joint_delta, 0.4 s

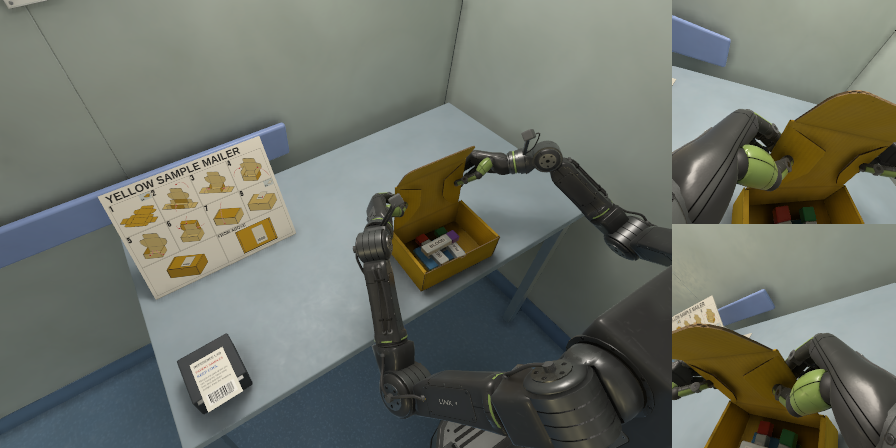R joints 38 27 -21 98 64 -59 54, 575 -80 952, 3 89 -45, 100 -5 -3, 1, tips 16 39 123, 20 56 125, 5 56 125, -12 57 120, -28 53 110. L joints 34 21 -12 100 58 -64 50, 577 90 953, 8 -88 -46, -100 -8 -1, 0, tips 16 -45 121, 20 -60 125, 4 -60 124, -13 -60 122, -28 -59 109. Torso joints 339. Base. Camera 38 557 1687, 59 -30 -75, -50 -86 -5

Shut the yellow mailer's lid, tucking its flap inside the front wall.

R510499498483519496477505t500497500i500503500m500503500r500504500l500505500 L497498500505482504514500t499474485i500524488m500512494r501505498 B500500500
